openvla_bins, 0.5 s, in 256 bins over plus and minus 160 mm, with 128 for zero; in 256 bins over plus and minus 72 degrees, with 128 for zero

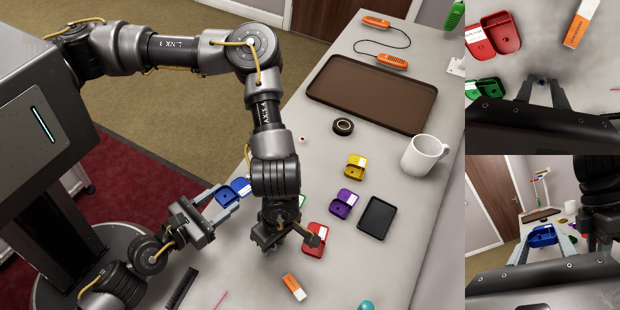R -16 99 818, 77 -51 39, 64 60 -48, 52. L 97 215 853, 2 63 78, -77 51 -39, 34. Camera 820, -1 -63 -78

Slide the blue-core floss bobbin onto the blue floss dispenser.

128 128 128 128 128 128 106 127 122 121 128 128 128 40
